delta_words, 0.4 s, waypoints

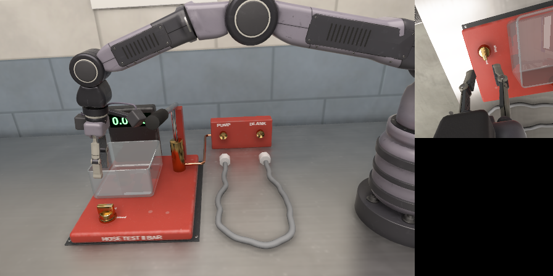R -233 296 528, -12 99 0, -2 0 100, 30. Camera 461, -2 42 91, 100 5 0

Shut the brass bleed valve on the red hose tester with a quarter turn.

R left 10 down 98 away 1 cw 1 tipleft 3
